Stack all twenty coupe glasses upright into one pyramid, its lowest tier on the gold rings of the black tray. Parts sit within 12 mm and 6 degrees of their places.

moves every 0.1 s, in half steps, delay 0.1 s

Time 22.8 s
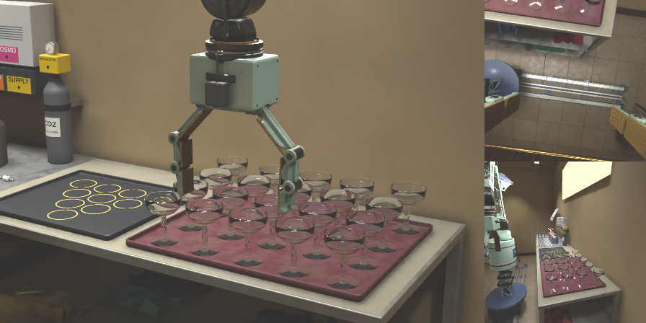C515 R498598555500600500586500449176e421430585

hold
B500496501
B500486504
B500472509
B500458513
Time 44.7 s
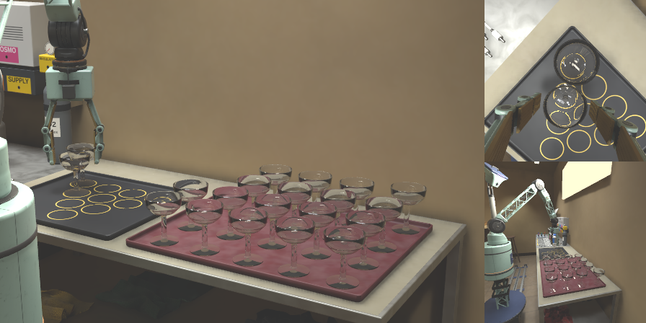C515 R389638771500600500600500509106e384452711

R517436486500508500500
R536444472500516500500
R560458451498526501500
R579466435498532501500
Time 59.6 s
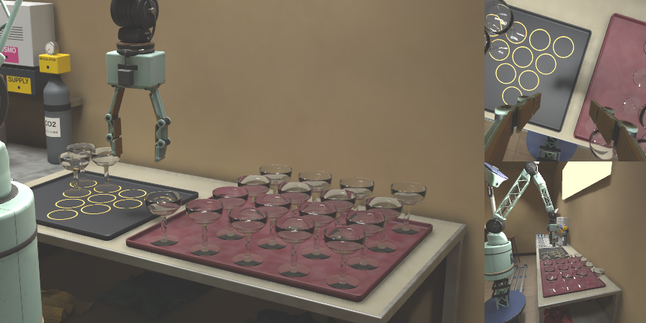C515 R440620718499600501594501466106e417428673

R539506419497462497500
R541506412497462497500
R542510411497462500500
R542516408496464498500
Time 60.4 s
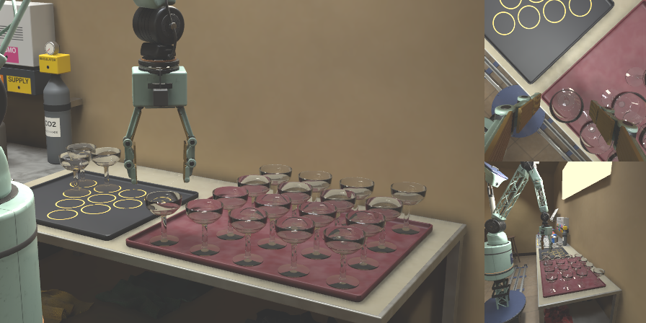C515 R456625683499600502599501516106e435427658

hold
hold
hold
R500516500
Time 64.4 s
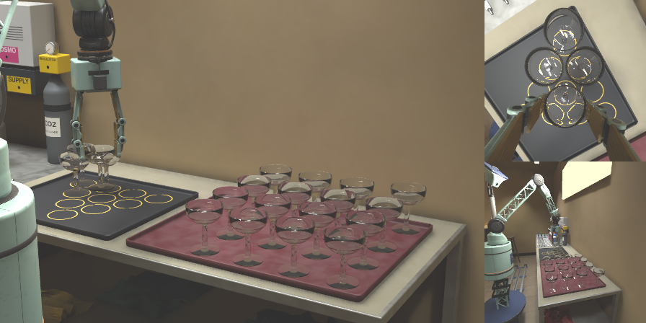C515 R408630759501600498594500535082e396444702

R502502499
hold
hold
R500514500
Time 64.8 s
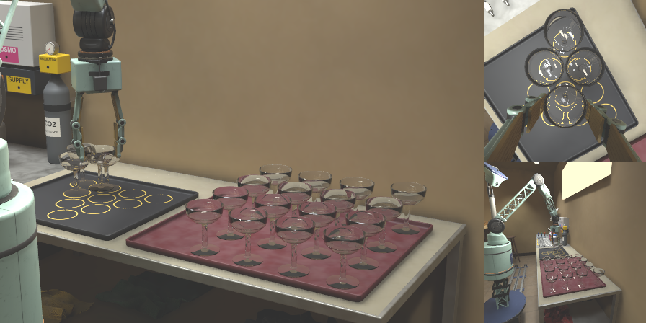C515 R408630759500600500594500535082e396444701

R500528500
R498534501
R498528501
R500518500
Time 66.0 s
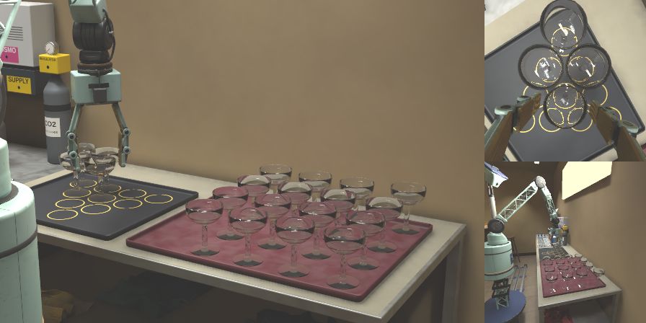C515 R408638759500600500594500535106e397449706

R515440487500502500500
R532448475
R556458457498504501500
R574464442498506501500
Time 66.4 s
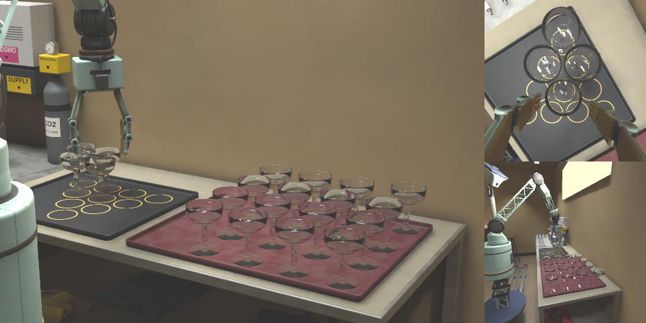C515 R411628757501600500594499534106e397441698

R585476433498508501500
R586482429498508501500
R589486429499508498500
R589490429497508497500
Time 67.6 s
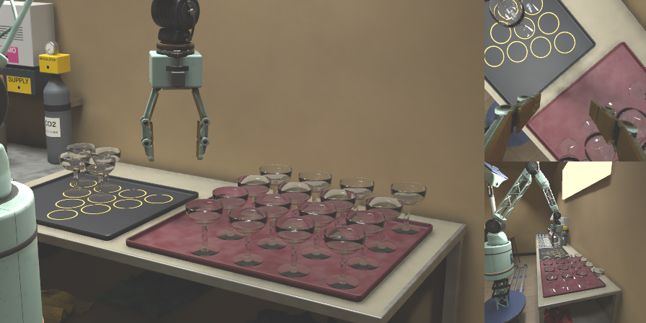C515 R464620715498600501598501518106e432431669

R590510430496508495500
R589512429497508497500
R586518431497506497500
R580522437497506497500
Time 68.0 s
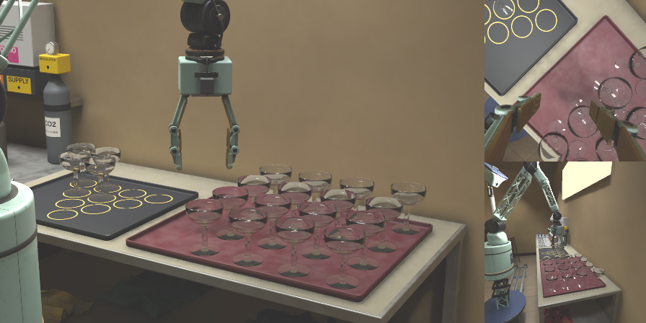C515 R482622701498600501599501512106e444433661

R559526452
R538526470
R518518487496502495500
hold
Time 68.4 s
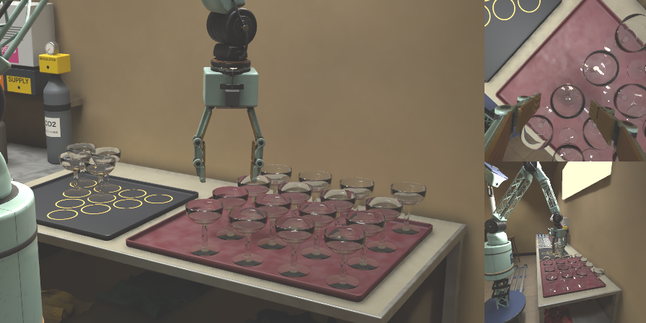C515 R495626691498600501600502510106e454437656

hold
hold
R501516502
R500530503
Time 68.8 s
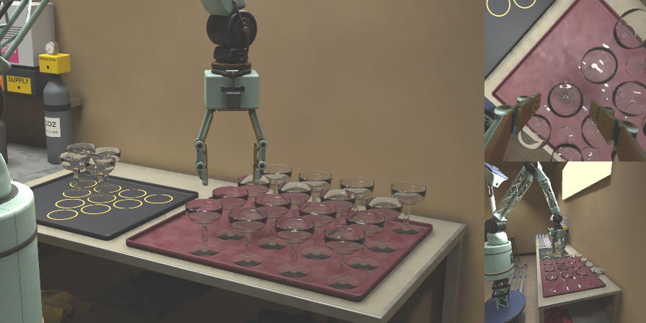C515 R496627690500600500600500509106e455437657

R500544503
R500542500500500500483
R500536500
R500526500
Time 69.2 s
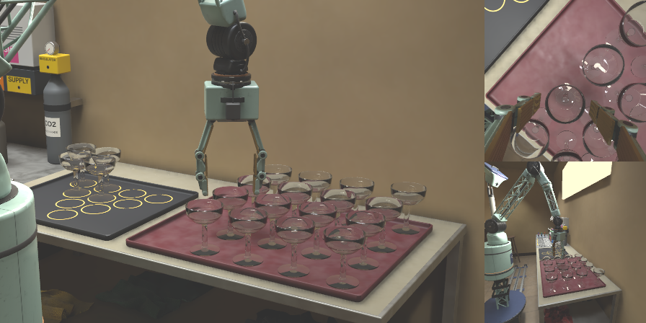C515 R496635691500600499600500509106e459442661

R500510500502500499500
R500504500
hold
R500500500500500500489
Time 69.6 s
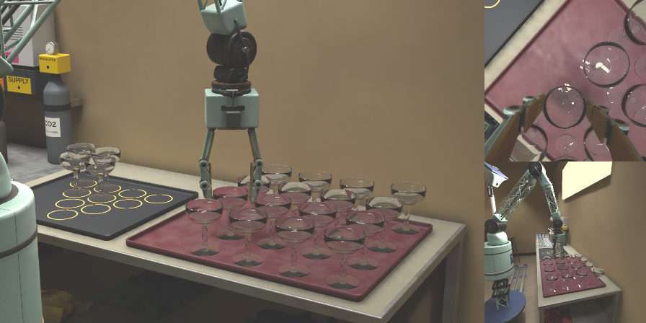C515 R496638691500600500600500509089e461444663

hold
hold
hold
R500496500500500500492
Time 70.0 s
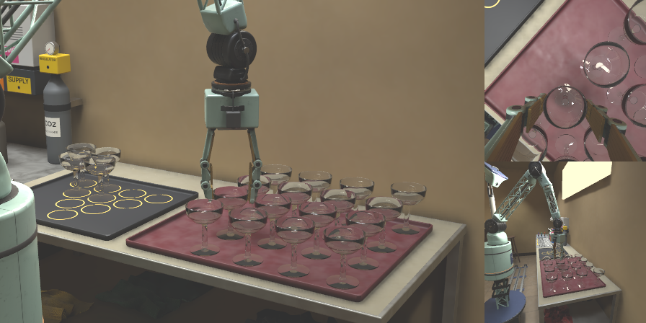C515 R496638691500600500600500509084e461444663

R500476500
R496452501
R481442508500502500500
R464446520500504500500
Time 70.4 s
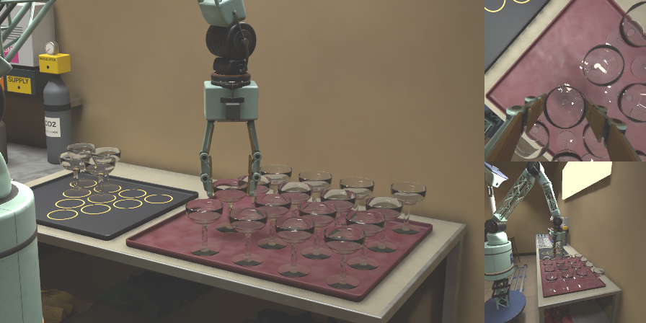C515 R495632691500600500600500509083e458441660

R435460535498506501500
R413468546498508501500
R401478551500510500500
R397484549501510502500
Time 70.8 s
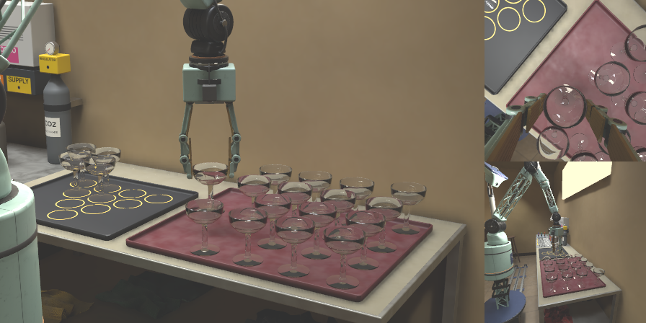C515 R481624698501600499600499504085e445434661

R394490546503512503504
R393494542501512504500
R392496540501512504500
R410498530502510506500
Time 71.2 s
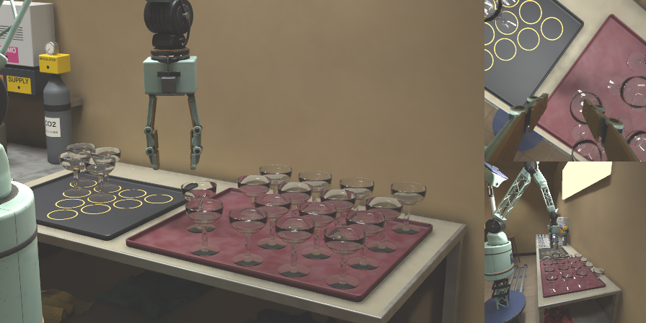C515 R459622707503600499600497495079e430430667

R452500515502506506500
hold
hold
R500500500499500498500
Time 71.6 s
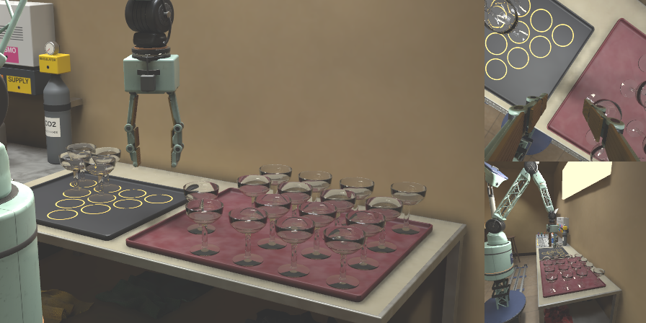C515 R450621710501600500600499491079e423429670

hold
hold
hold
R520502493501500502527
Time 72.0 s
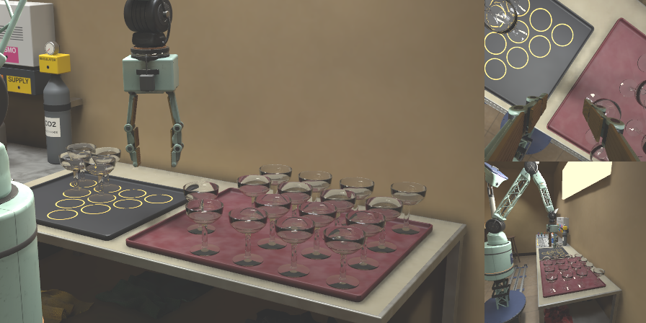C515 R450621710503600499600497491079e423429670

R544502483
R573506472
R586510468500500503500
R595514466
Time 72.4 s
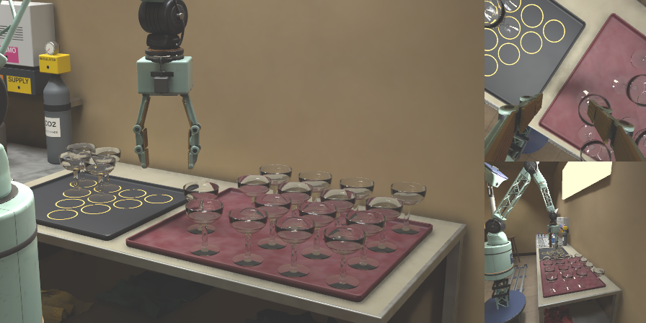C515 R460622706501600500600499491105e429430668

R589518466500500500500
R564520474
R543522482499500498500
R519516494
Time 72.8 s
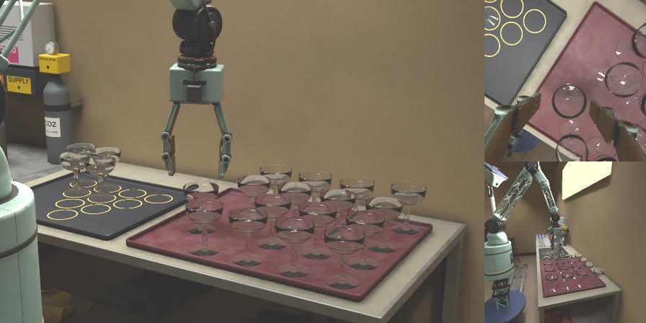C515 R477626700499600501600501491106e442434664

hold
hold
R499498498500500497500
hold
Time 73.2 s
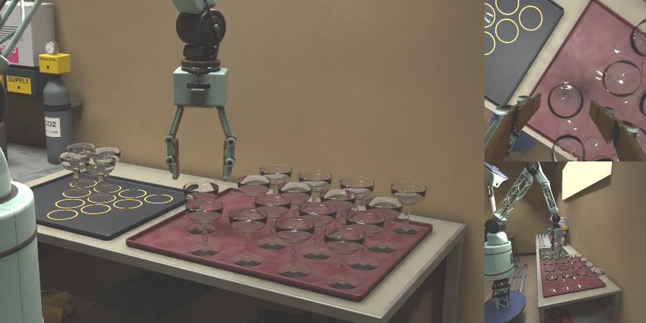C515 R478627700499600500600501491106e445435665

hold
R501514502
R501530502
R500542500
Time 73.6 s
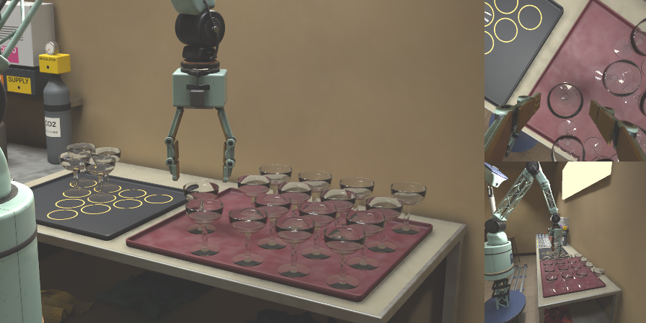C515 R478629700500600500600500491106e445436665

R499542498500500500483
R500536500
R500526500
R499512498
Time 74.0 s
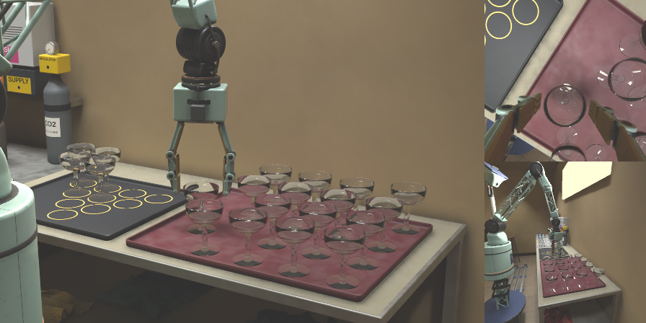C515 R478637700500600500600500491098e449441670

hold
hold
R500500500500500500486
hold
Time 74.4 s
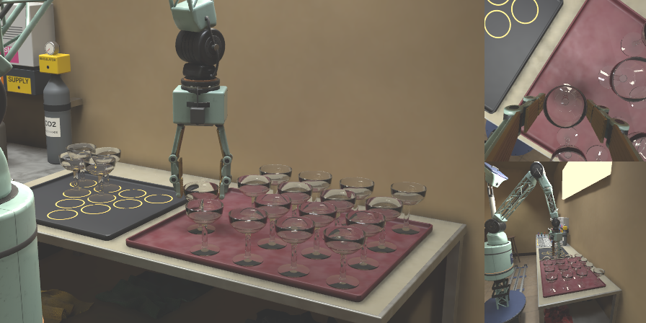C515 R478638700500600500600500491086e450442671

hold
hold
R500496500
R500476500
R498452501
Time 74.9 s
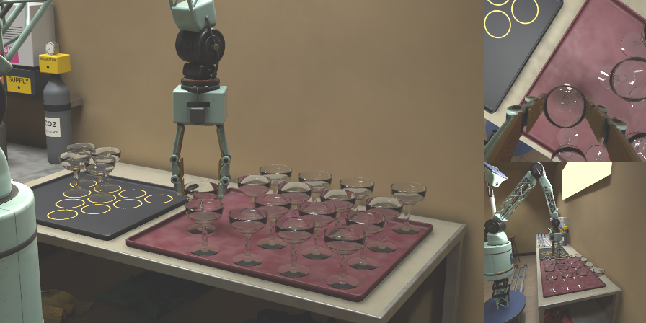C515 R478637700500600500600500491083e450442671

R482440510500502500500
R461444523500504500500
R431456536499506498500
R408466547500506500500
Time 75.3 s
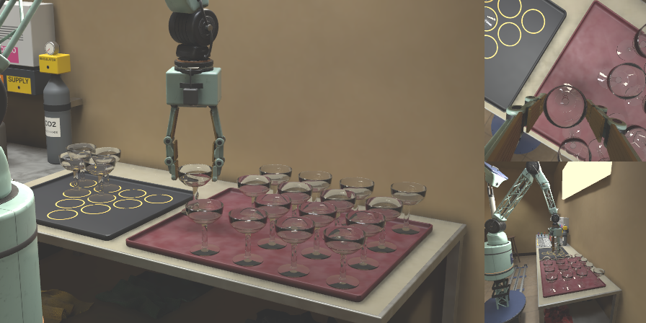C515 R473626703500600500599500489083e442435666

R395480550500506500500
R393486550500508503500
R390492544501510504500
R389494540502510506500
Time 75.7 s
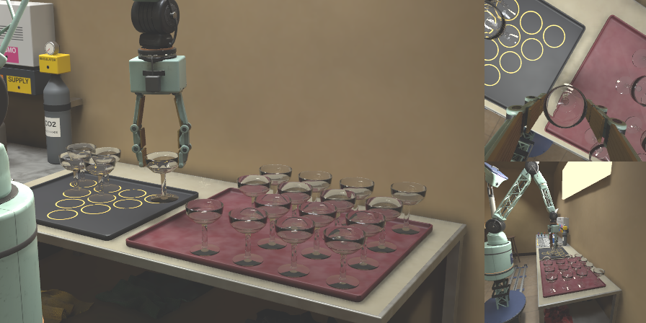C515 R451622712503600499599497484083e425430671

R388498535502510506500
R385500535501510504500
R385504535501510504500
R387504537501510504500
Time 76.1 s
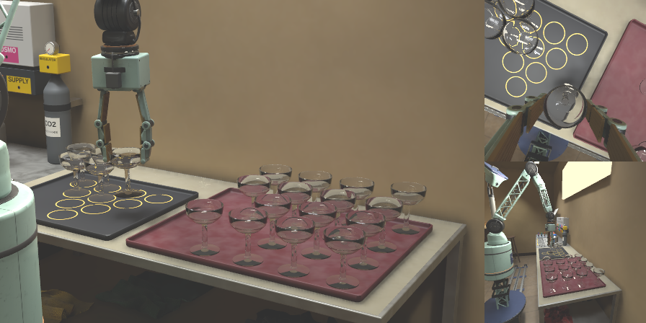C515 R428621720502600499597497476083e411428676

R390508541502510506500
R393510547502510506500
R398514559501510504500
R405516568501508504500
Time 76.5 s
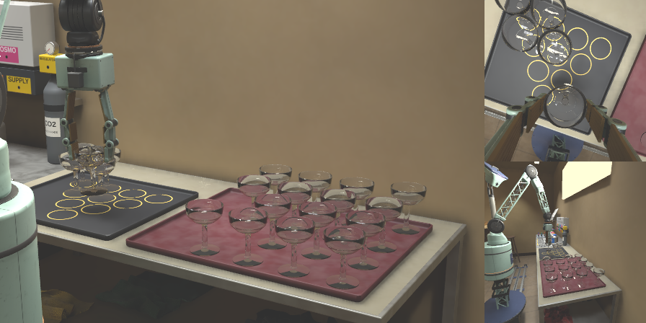C515 R406623728502600500595498469083e396429683

R420522579501508504500
R437526583502506506500
R458528571502506506500
R476528549
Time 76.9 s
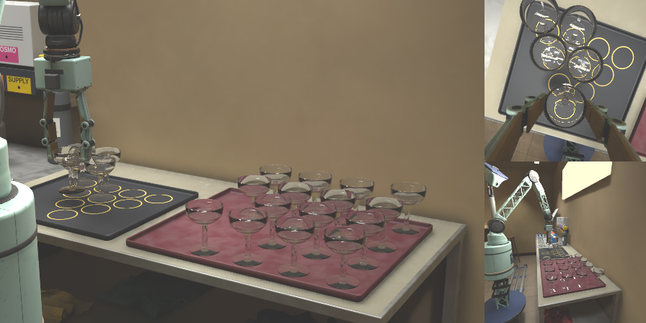C515 R390627744502600498593498464083e385435693

R491518526
hold
hold
hold
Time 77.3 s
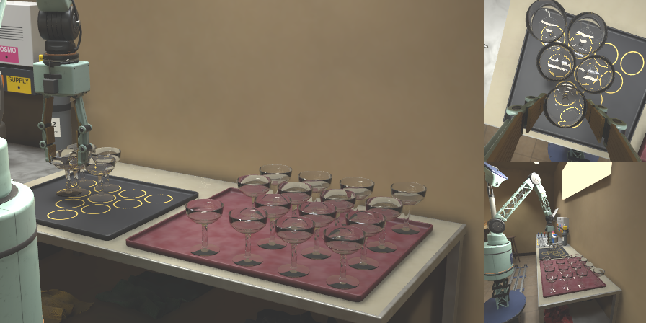C515 R388630748500600500593500463083e384439698

hold
R500500500
R500508500
R500522500
R500532500
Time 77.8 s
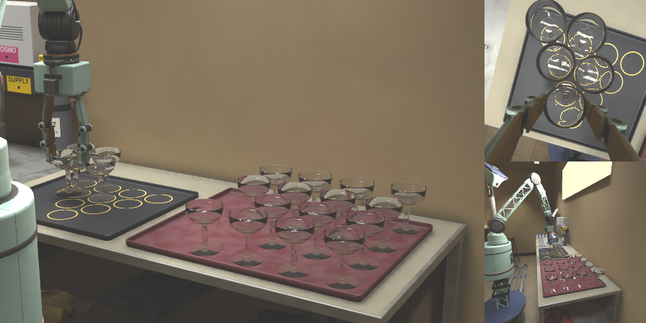C515 R388631748500600500593500463083e384440698

R499532498
R500522500
R500514500
R500508500500500500522
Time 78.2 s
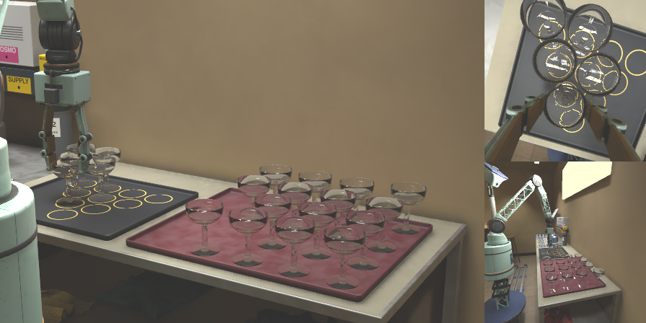C515 R388637748500600500593500463083e384444703

hold
hold
hold
hold
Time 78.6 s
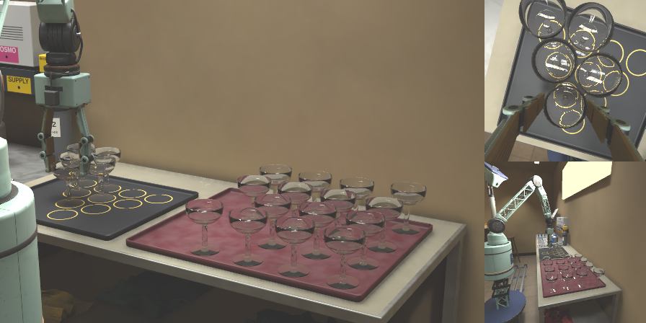C515 R388638749500600500593500463098e384444704

hold
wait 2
R500476500
R503452497
R514440485500498500500
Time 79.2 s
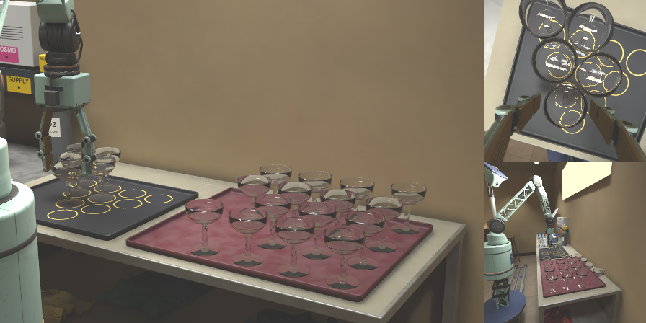C515 R388637749500600500593500463106e384443703

R530448474500496500500
R553460452500492500500
R572466436500488500500
R582476427500488500500
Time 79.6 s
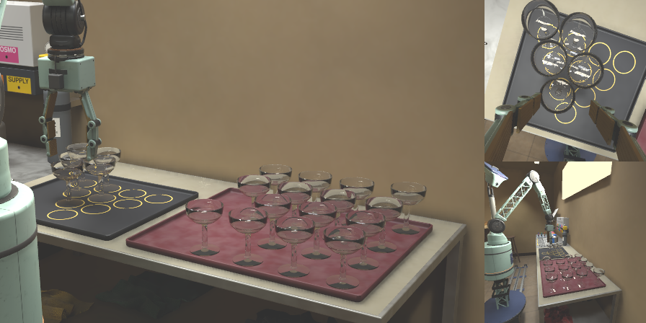C515 R394626743500600501594500466106e387435692

R584482426497486500500
R584486423496486498500
R585490424496484498500
R585492424497484497500
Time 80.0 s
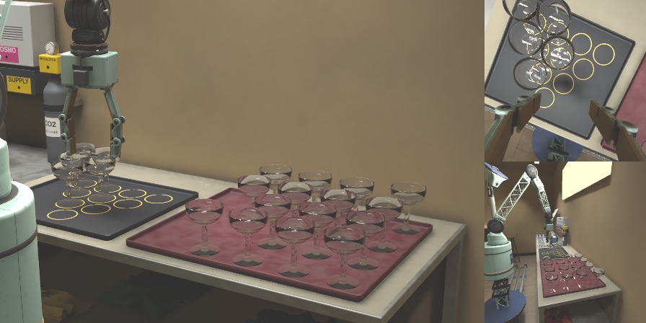C515 R411621728499600501597501476106e399429681

R585494424497484497500
R584496423497484497500
R587498423497484497500
R585500421496482495500
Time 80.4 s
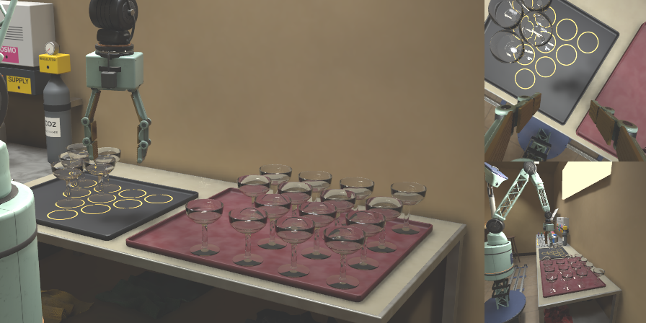C515 R429620713498600502599502487106e411426672

R585500424496482495500
R585502424496484495500
R587504423496484495500
R587506423496484495500
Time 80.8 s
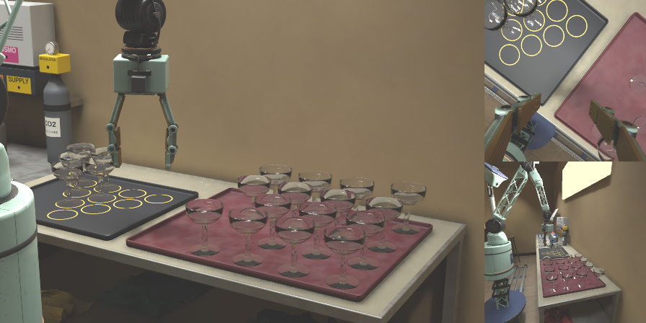C515 R446620697499600502600501500106e424425662

R585506424497484497500
R587510423497486497500
R587512423495486497500
R584518426495488497500
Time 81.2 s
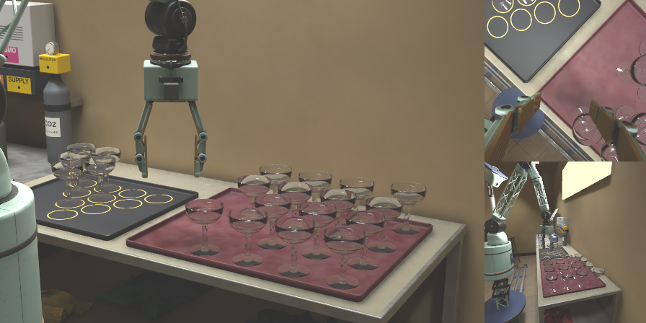C515 R464621682498600502599501511106e437425653

R578522431496490495500
R558526448496492495500
R537524466
R518518484496498495500
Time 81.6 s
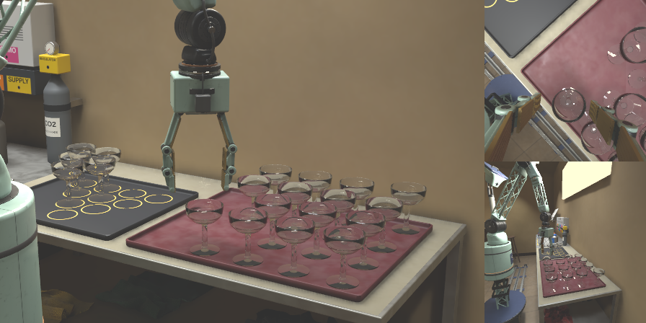C515 R479625668498600502598501519106e449429645

hold
hold
hold
R500514500
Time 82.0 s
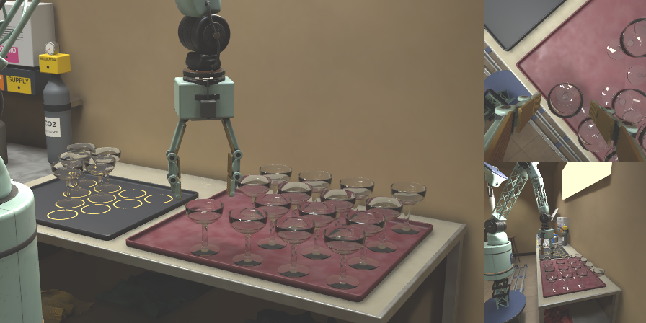C515 R482627666500600500598500520106e452430646

R500530500
R501544502
R501544502500500500484
R498536501
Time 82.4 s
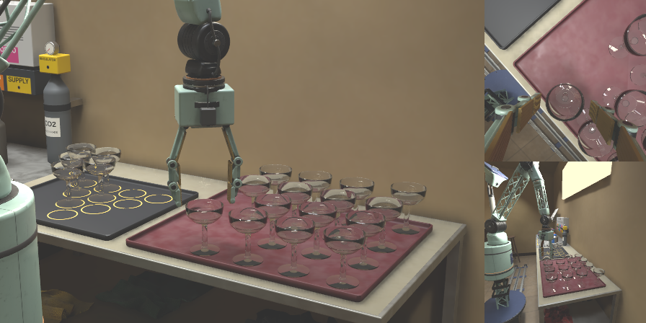C515 R482632667500600500598500520106e456434649

R500524500
R499510498
R500504500
hold
